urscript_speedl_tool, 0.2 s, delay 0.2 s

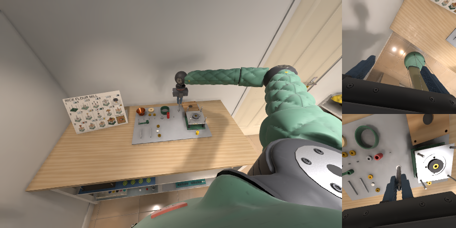R 70 579 714, 0 100 0, 100 0 9, 12. L -731 179 146, 0 100 0, 90 0 44, 110. Base. Head -26 45. Camera 811, 0 71 71, 100 0 0

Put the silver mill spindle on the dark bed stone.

speedl(in_tool([-0.059, 0.215, 0.003, -0.01, 0.00, 0.03]), a=5) # right
rq_move(255) # right
speedl(in_tool([-0.001, 0.002, -0.001, 0.00, 0.00, 0.00]), a=5) # left
rq_move(0) # left
set_base([0.000, 0.000, 0.00])
set_head([0.00, 0.00])
